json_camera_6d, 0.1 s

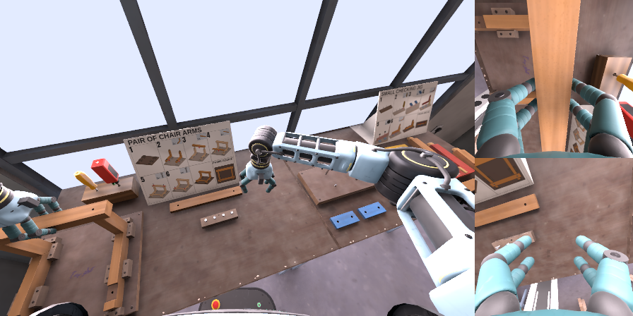R 69 102 622, 0 66 75, 100 -2 2, 64, tips 19 -40 131, 19 40 131, -19 41 131, -19 -40 131. L -554 190 496, 1 66 75, -28 -72 63, 39, tips 19 27 130, 19 -28 131, -19 -28 131, -19 27 131. Base. Head 0 49. Camera 707, 0 -66 -75
{"right": {"position": [0.069, 0.102, 0.622], "rotation": [-0.022, -0.753, 0.657, 1.000, -0.015, 0.017], "gripper": 0.064, "thumb": [0.019, -0.040, 0.131], "index": [0.019, 0.040, 0.131], "middle": [-0.019, 0.041, 0.131], "ring": [-0.019, -0.040, 0.131]}, "left": {"position": [-0.554, 0.190, 0.496], "rotation": [-0.959, 0.222, -0.179, -0.285, -0.721, 0.631], "gripper": 0.039, "thumb": [0.019, 0.027, 0.130], "index": [0.019, -0.028, 0.131], "middle": [-0.019, -0.028, 0.131], "ring": [-0.019, 0.027, 0.131]}, "base": [0.000, 0.000, 0.000], "head": [0.002, 0.851]}

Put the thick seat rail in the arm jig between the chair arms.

{"right": {"position": [0.069, 0.101, 0.622], "rotation": [-0.022, -0.754, 0.657, 1.000, -0.015, 0.016], "gripper": 0.064, "thumb": [0.019, -0.040, 0.131], "index": [0.019, 0.040, 0.131], "middle": [-0.019, 0.041, 0.131], "ring": [-0.019, -0.040, 0.131]}, "left": {"position": [-0.554, 0.190, 0.497], "rotation": [-0.959, 0.223, -0.178, -0.285, -0.722, 0.630], "gripper": 0.042, "thumb": [0.019, 0.030, 0.130], "index": [0.019, -0.031, 0.131], "middle": [-0.019, -0.031, 0.131], "ring": [-0.019, 0.030, 0.131]}, "base": [0.000, 0.000, 0.000], "head": [0.005, 0.851]}
